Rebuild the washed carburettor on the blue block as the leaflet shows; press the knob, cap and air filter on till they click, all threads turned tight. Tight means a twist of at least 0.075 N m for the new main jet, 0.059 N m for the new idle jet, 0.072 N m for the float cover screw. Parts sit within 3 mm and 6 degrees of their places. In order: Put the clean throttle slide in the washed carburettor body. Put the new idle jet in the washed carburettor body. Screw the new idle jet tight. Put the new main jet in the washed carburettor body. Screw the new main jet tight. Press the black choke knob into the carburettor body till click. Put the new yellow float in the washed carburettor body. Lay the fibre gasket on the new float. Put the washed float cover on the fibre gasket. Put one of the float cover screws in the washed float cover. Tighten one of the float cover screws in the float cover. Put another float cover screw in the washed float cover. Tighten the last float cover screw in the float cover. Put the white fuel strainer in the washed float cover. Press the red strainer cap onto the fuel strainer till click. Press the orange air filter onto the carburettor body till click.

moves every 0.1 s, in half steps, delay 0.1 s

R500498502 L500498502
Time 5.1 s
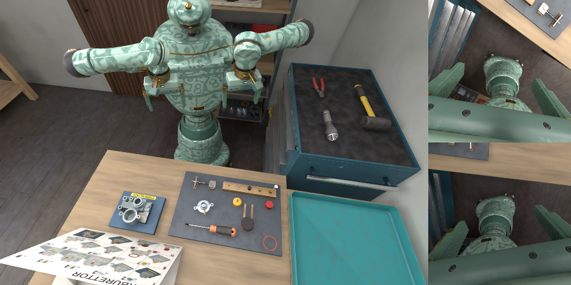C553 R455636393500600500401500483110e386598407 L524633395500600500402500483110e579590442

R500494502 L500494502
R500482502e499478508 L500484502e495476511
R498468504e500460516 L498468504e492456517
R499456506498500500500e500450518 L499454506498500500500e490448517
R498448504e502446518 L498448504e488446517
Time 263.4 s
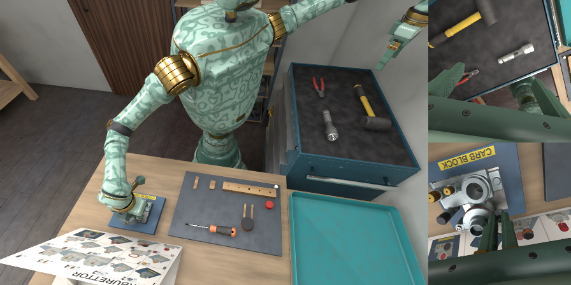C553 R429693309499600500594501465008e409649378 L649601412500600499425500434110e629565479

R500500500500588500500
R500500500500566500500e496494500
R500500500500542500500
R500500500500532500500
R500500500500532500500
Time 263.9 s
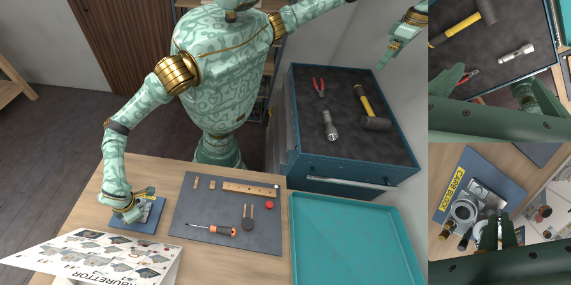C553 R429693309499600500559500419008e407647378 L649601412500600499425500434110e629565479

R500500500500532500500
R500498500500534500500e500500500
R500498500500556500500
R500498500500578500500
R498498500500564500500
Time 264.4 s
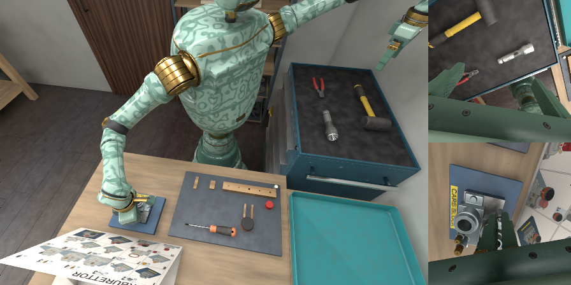C553 R429693309500600500514500401008e406645378 L649601412500600499425500434110e629565479

R498498500500542500500e498498500
R500498500500534500500
R500498500500532500500
R500498500500530500500
R498498500500534500500
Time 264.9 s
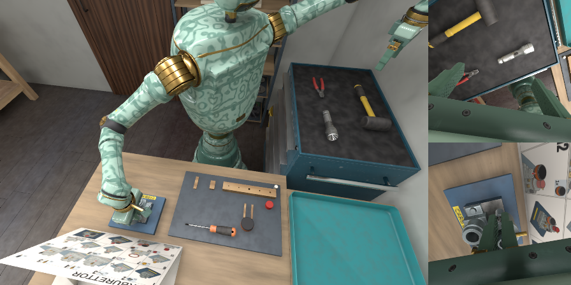C553 R429693309500600500479500402008e405644378 L649601412500600499425500434110e629565479

R498498500500556500500e498498500
R498498500500578500500
R500498500500574500500
R498498500500558500500
R498498500500540500500e500498500
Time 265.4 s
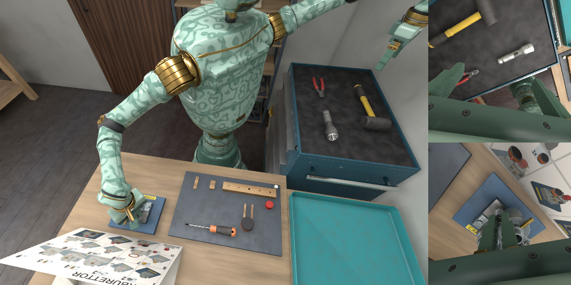C553 R429693309500600500427500432008e404642377 L649601412500600499425500434110e629565479

R498498500500524502500
R500498500500518502500
R500498500500518500500
R498498500500518500500
R498498500500520500500
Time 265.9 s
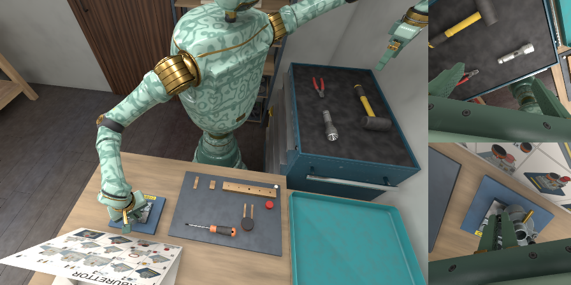C553 R429693309499600500415500448008e404641377 L649601412500600499425500434110e629565479

R498498500500532500500
R498498500500542500500
R500498500500536500500e500502502
R500498500500526500500
R500500500500496500500
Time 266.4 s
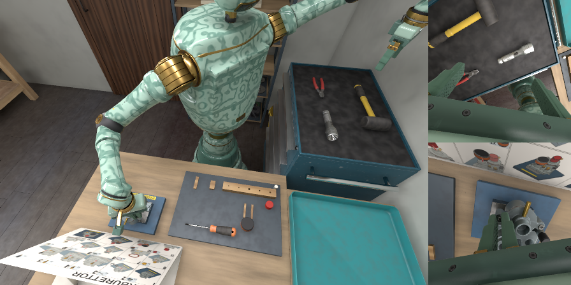C553 R429693309499600501403500476008e404641377 L649601412500600499425500434110e629565479

hold
hold
hold
hold
R500500500500534500500
R500500500500568500500
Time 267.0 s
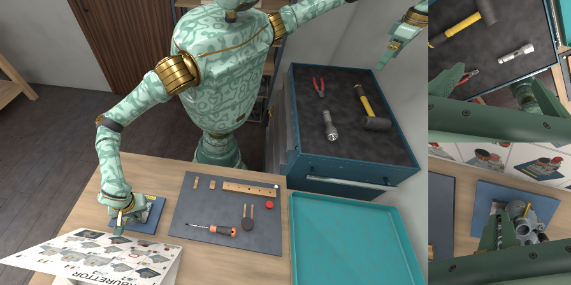C553 R429693309499600501402500480008e403640377 L649601412500600499425500434110e629565479

R500500500500580500500
R500500500500580500500
R500500502500580500500e498496500
R500500502500580500500
R500500500500580500500
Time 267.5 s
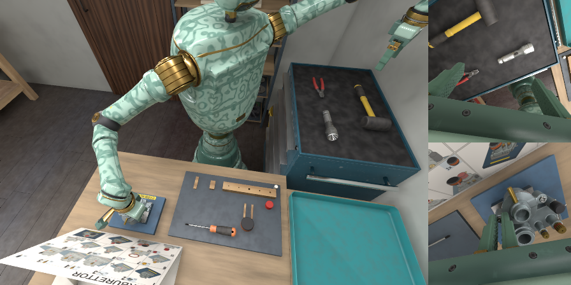C553 R429693309499600501416499554008e402638376 L649601412500600499425500434110e629565479

R500500500500580500500e496494498
R500500500500582500500
R500498500500580500500
R500498500500580500500e498494500
R500498500498576500500
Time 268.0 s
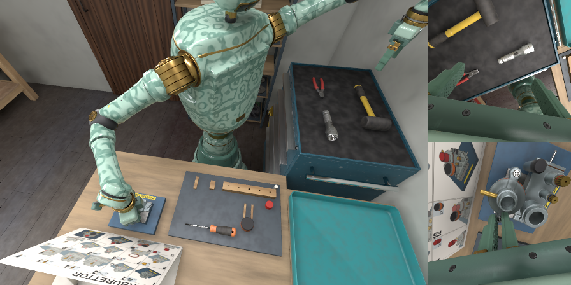C553 R429693309500600501478499597008e400635376 L649601412500600499425500434110e629565479

R500498500498546500500
hold
R500500500500502500500
hold
R500500500500500500510
R500500500500500500505
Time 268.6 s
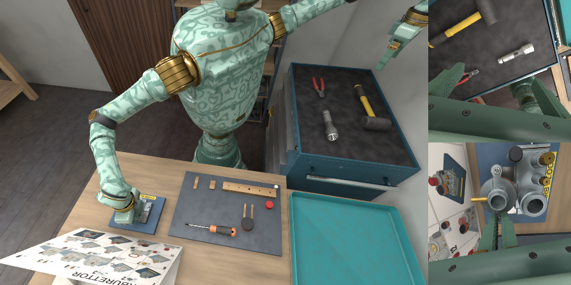C553 R429693309500600500498500600008e400635376 L649601412500600499425500434110e630565479

hold
hold
R498498500500494500500
R498498500500458500500
R500500502500420500500e504510502
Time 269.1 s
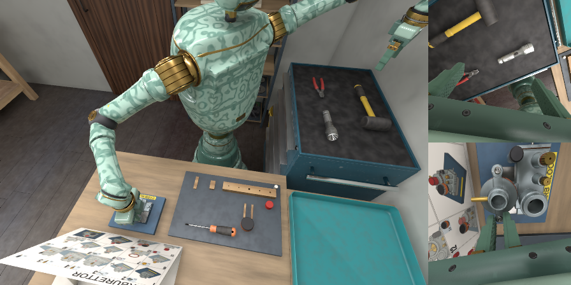C553 R429693309500600500492500600013e400635376 L649601412500600499425500434110e629565479

R500500502500402500500
R500498500500400500500e506510501
R500500500500400500500
R500500502500400500500e506512501
R500500502500400500500
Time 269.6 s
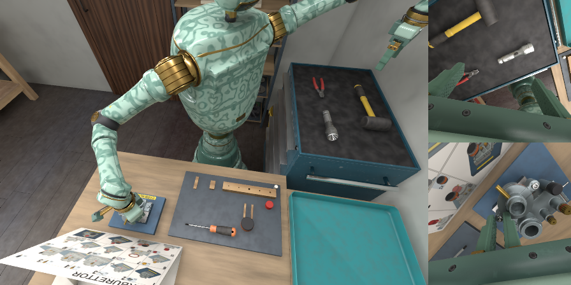C553 R429693309500600500415500552013e402638377 L649601412500600499425500434110e629565479

R500500500500402500500e506510501
R500500500500402500500
R500500500500400500500e508512499
R500500500500400500500
R500500500500400500500e508512501
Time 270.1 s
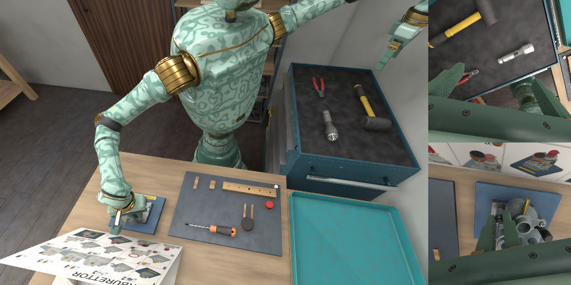C553 R429693309500600500408500460013e403641377 L649601412500600499425500434110e629565479

R500500500500400500500
R498500500500400500500e508510501
R500500500500402500500
R500500500500402500500e508512501
R500500502500400500500
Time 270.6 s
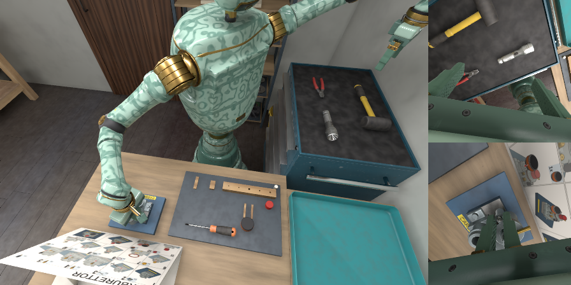C553 R429693309500600501480501402013e406644378 L649601412500600499425500434110e630565479

R500500500500400500500e508512503
R500500500500400500500
R500500500500400500500e508512503
R500500502500402500500
R500500502500402498500e510514503
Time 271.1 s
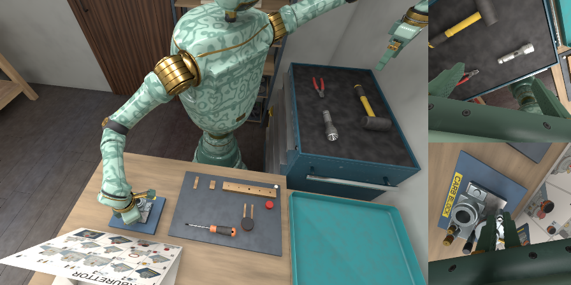C553 R429693309499600501569501428013e408647378 L649601412500600499425500434110e630565479

R500500500500400498500
R500500500500400500500e510512501
R500500500500400500500
R500500500500408500487e510512501
R500500500500444500500
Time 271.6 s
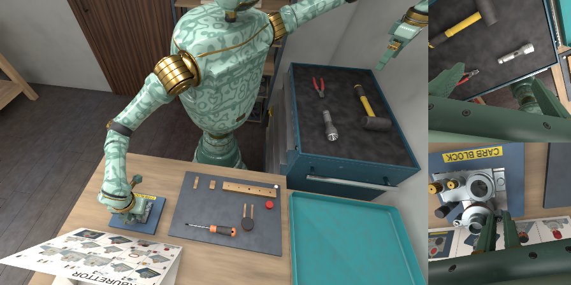C553 R429693309499600501599500514013e410650378 L649601412500600499425500434110e629565479

R500500500500480498500
hold
hold
hold
R500500500500526500500
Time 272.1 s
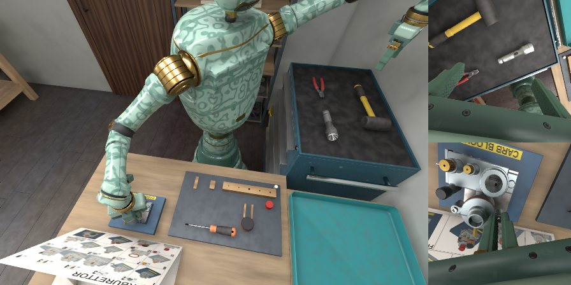C553 R428693309500600501595500531008e411650378 L649601412500600499425500434110e629565479

R500500500500552500500
R500500500500496500500e500500500
R500500500500468500500e506506499
hold
hold
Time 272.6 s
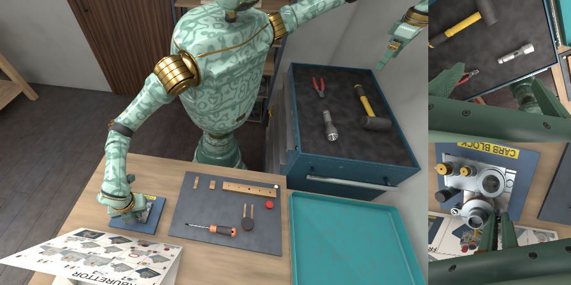C553 R428693309500600501597500526008e410650378 L649601412500600499425500434110e629565479

hold
R500500500500532500500
R500500500500566500500
R500500500500576500500e494494501
R498500502500576500500
R498500502500578502500
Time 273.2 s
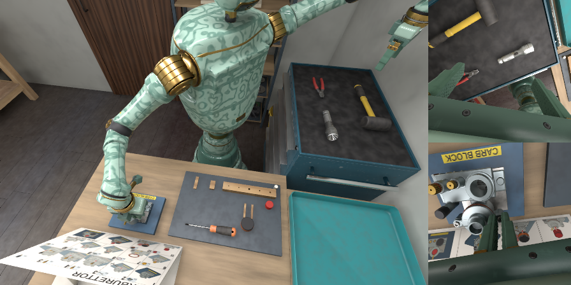C553 R429693309500600501598500480008e409648378 L649601412500600499425500434110e629565479

R498500500500578502500e494492499
R498500500500576500500
R498498500500576500500
R498498500502578502500e494492497
R498498500502578502500
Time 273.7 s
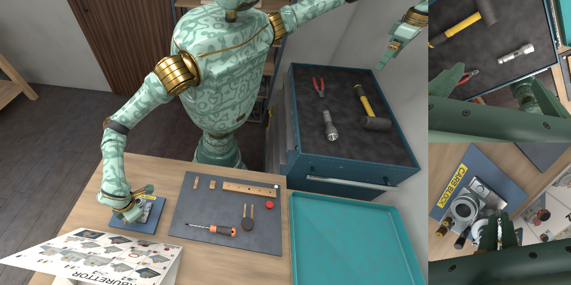C553 R429693309500600500558500419008e407646378 L649601412500600499425500434110e629565479

R498498502500576500500
R498498502500576500500
R498498502500578502500e496492498
R498498502502578502500
R500498502500576500500
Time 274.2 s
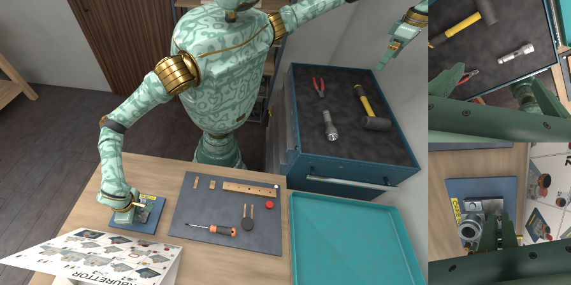C553 R429693309500600500488500401008e405643378 L649601412500600499425500434110e629565479

R500498502500576500500
R500498502500576500500e496494498
R500498500502578500500
R500498500500578500500
R500498500500576500500e496494500
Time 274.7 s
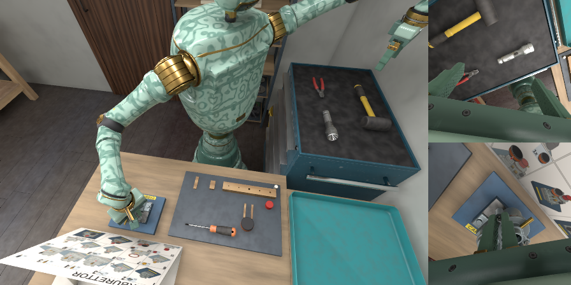C553 R429693309499600501420500440008e403640377 L649601412500600499425500434110e629565479

R500498500500576500500
R500498500500578500500
R498498500500578500500e496494500
R498498500500576500500
R498498500500576500500
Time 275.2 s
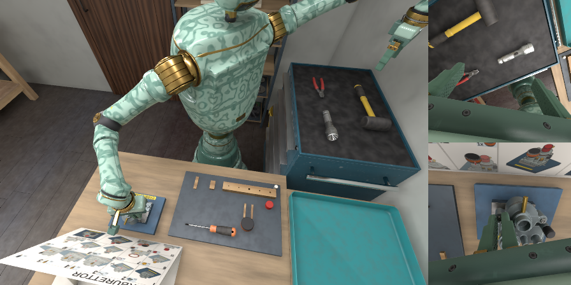C553 R429693309500600501400500502008e402639377 L649601412500600499425500434110e629565479

R498498500500576502500
R498498500500578502500e496494498
R498500500500578500500
R498500500500576500500
R498500500500572502500
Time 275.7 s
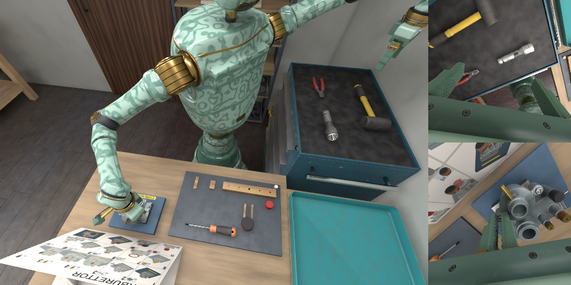C553 R429693309500600501428500569007e401636376 L649601412500600499425500434110e629565479

R498500502500544500500e500498500
R498500502500514500500
hold
hold
R498500502500500500510
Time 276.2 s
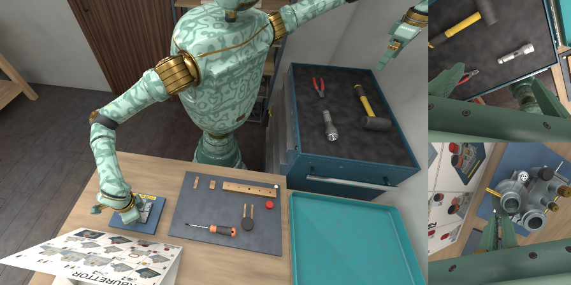C553 R429693309500600500449500586007e401636376 L649601412500600499425500434110e629565479

R498500502500500500505
hold
hold
hold
hold
R500474500
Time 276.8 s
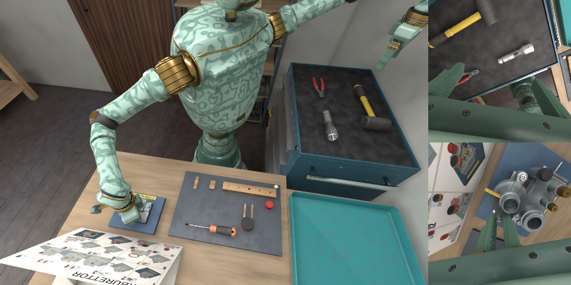C553 R428693309500600500449500586012e401636377 L649601412500600499425500434110e630565479

R504448500500494500517
R529438507500470500500
R556442515500444500500e492476481
R576468521500432500500e501488472
R593494523500430500500e508496461
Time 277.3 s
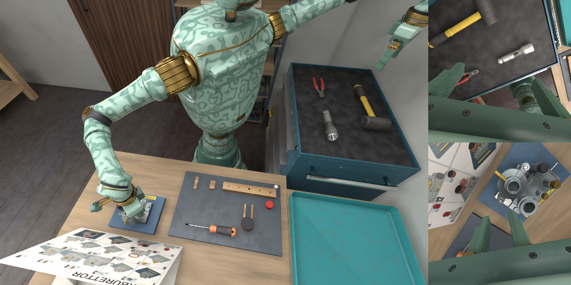C553 R437680312500600500426500567029e398629372 L649601412500600499425500434110e629565479

R599504525502430500500e514500453
R599506525502430500500
R601508525500430498500
R601510527500430498500
R599508527500430498500e537482420
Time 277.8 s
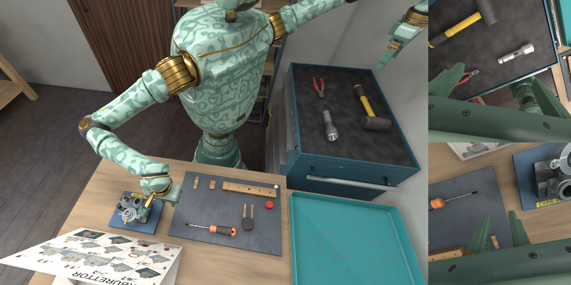C553 R464682319499600500400499507029e404626355 L649601412500600499425500434110e629565479

R597508527502432496500e547482419
R589508524502438496500e554506435
R582508520500442498500e560550460
R586508522500440498500e572580475
R593508525500436498500e584584480
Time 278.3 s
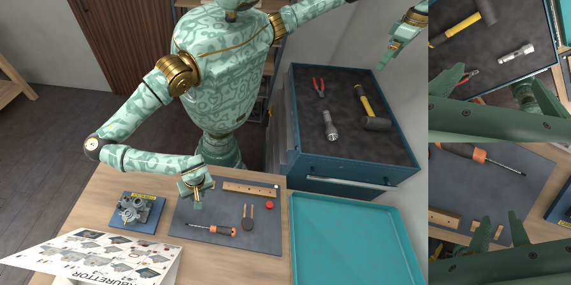C553 R488684325498600500414499449029e420633339 L649601412500600499425500434110e630565479

R599510527500432498500e595576483
R601512527500430498500e599566487
R597512527500430498500e600556491
R597512527500430498500e600548496
R597512527500432498500e601542504
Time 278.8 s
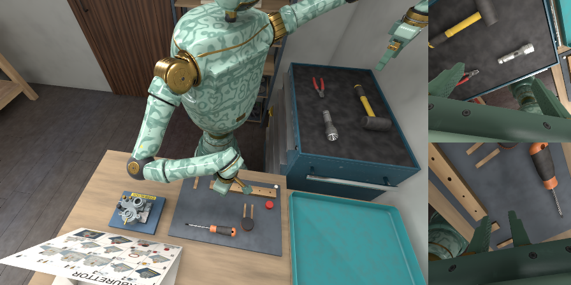C553 R515688332499600500465500406029e448651335 L649601412500600499425500434110e629565479

R595514527500432498500e597532509
R595514527500432498500e593518505
R595514527500432498500e591510505
R595516527500432498500
R595516527500432498500
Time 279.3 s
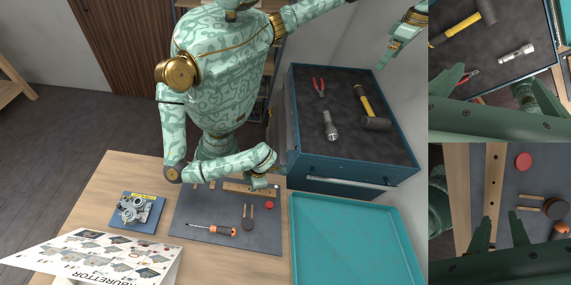C553 R542692339499600500530501405029e475656338 L649601412500600499425500434110e629565479

R595516527500432496500
R593520527500432496500
R577528523498440498500
R547536514498456498500e540510536
R523536506500472498500
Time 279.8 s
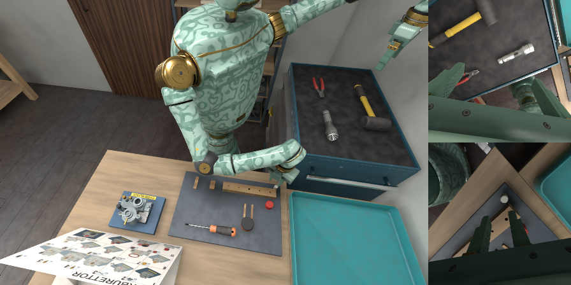C553 R566698346499600500580501440029e496658348 L649601412500600499425500434110e629565479

R506520501500488496500
hold
hold
hold
hold
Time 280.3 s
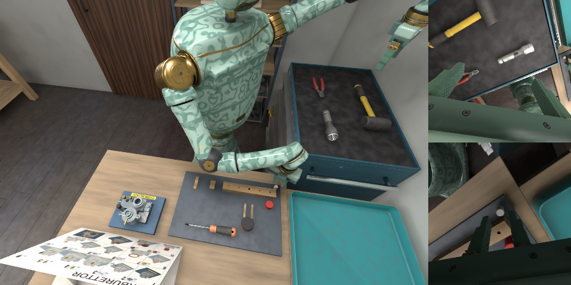C553 R567702346500600500585500448029e496659349 L649601412500600499425500434110e629565479

R498512498
R498524496
R498532498
R498534498502500500500
R498526498
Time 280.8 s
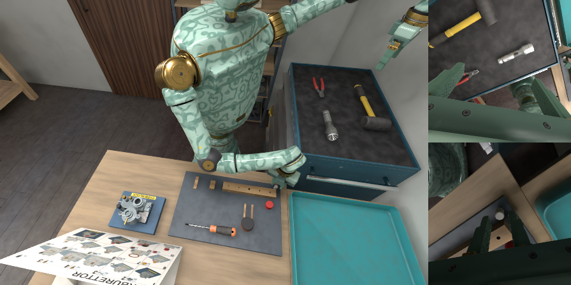C553 R567709345500600500585500448029e495660350 L649601412500600499425500434110e629565479

R498514498500500500500
R500508500
R500504502
hold
hold
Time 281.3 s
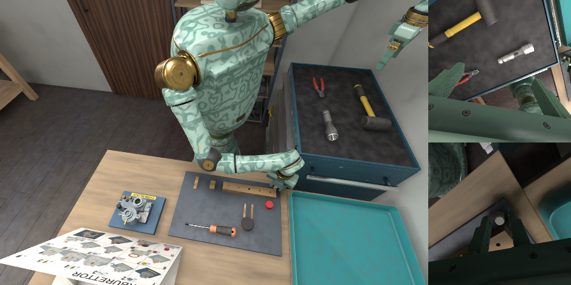C553 R567711345500600500585500448029e495660351 L649601412500600499425500434110e629565479

R500500500500500500471
hold
R500498500
hold
hold
hold
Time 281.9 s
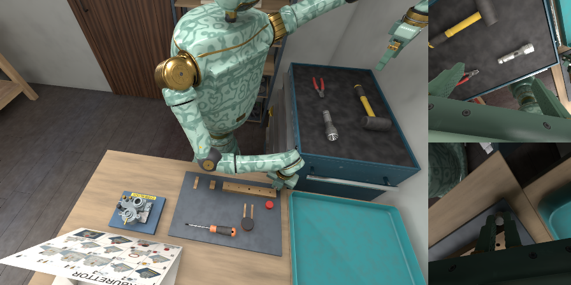C553 R567711345500600500585500448014e495660351 L649601412500600499425500434110e629565479

R498476500
R496450498
R480432496
R457424490500502502500
R428442483500504502500
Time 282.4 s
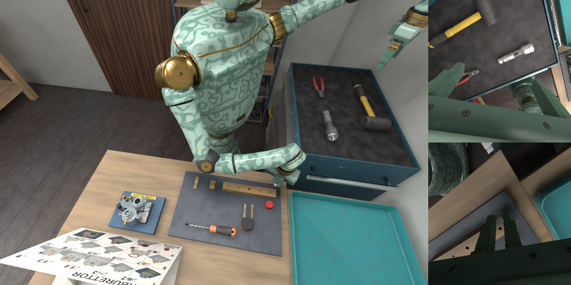C553 R562697344501600500585499447014e492658346 L649601412500600499425499434110e630565479

R407464477
R397476476502502502500e402476445
R395480476502502502500e397472452
R393482476502502502500e397474470
R393482476502502502500e396474482
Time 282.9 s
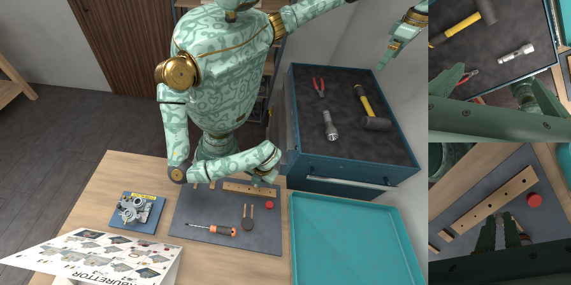C553 R535690338501600500584499445014e465653334 L649601412500600499425499434110e629565479

R395482474500504502500e396470488
R395484474e395464496
R393484474500502502500e392458504
R393484474500502502500e391450512
R393486476502504502500e391440518
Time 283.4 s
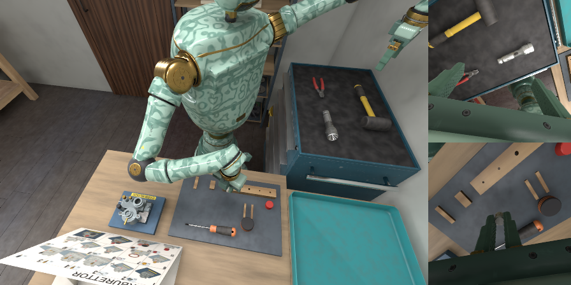C553 R506685331501600500582499443014e435643335 L649601412500600499425499434110e630565479

R393488476e394428524
R403490477500502502500e408430527
R416490480e424434529
R420490480498502502500e436460544
R418490480e444494566
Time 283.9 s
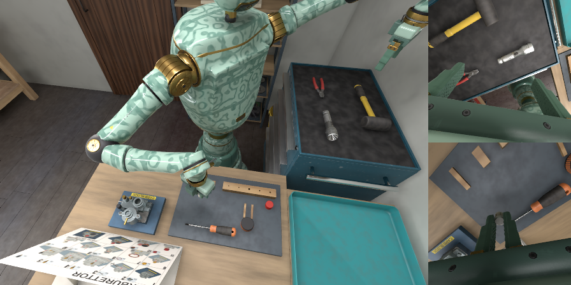C553 R481682325501600500581500442014e411626344 L649601412500600499425499434110e629565479

R410492480500504502500e453516579
R399492477e462524586
R393492476500504502500e470522585
R391492476e477520579
R391494476498504504500e486518568
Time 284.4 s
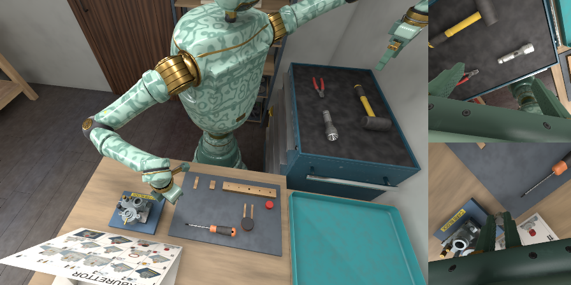C553 R455679318501600500580499440014e401632367 L649601412500600499425499434110e630565479

R393494476e493514553
R393494478500502502500e496512543
R393496478500504502500e499512534
R397500478500504502500e504514522
R424518483
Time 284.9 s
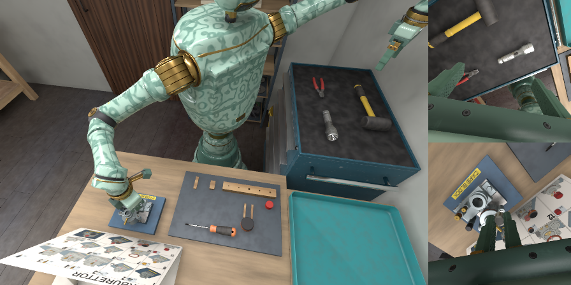C553 R426677311500600500578500438014e400635378 L649601412500600499425500434110e629565479

R457534492
R482528498500502502500
hold
hold
hold
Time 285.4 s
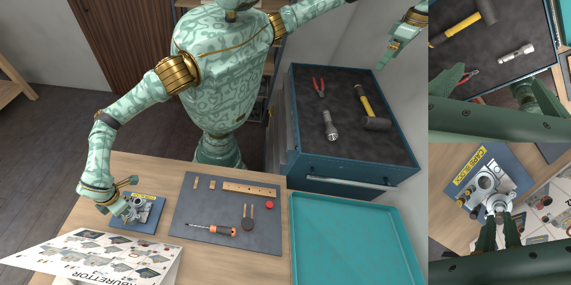C553 R420682310499600500578500437014e402639380 L649601412500600499425500434110e629565479

R500504502
R500508502
R500518502
R500526502
R500522500
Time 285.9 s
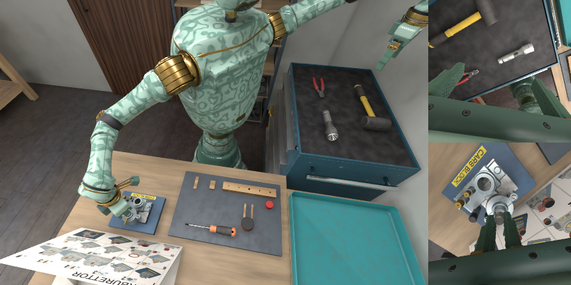C553 R420686311500600500578500437014e403642381 L649601412500600499425500434110e629565479

R500512500
R500506502
R500504502
R500502500
hold
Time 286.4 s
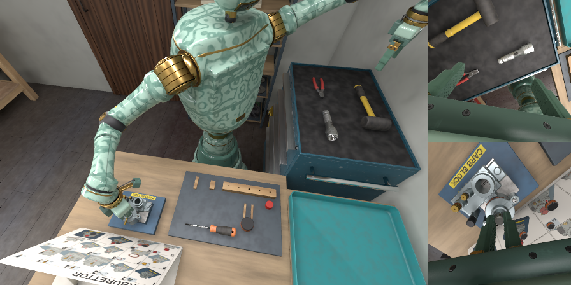C553 R420688311500600500578500437014e404643381 L649601412500600499425500434110e629565479

hold
R500500500500500500510
hold
hold
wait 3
R502474502
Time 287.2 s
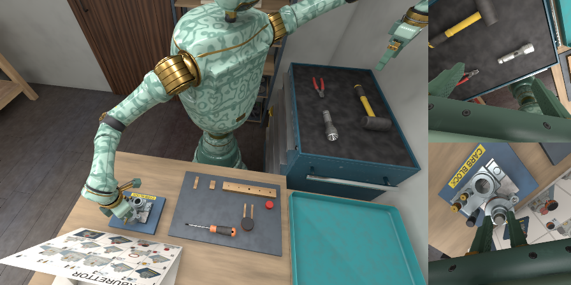C553 R420688310500600500578500437024e404643381 L649601412500600499425500434110e629565479

R508450501500498500520
R541450504500496500500
R575462507500496500500e487470473
R593482509500494500500e497482464
R599500511500494500500e502486458
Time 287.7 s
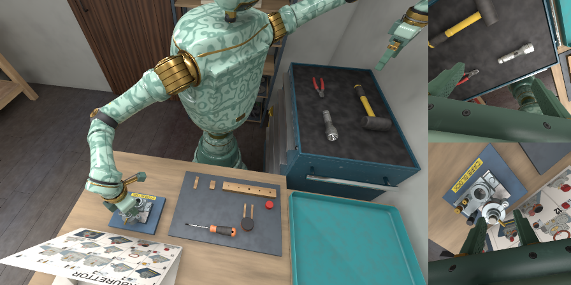C553 R432678312499600499579501439044e400635375 L649601412500600499425500434110e629565479

R603506510502494498500e507488449
R603508510502494498500
R605508510500494498500
R607508510500494498500
R608508512500494498500e532474415
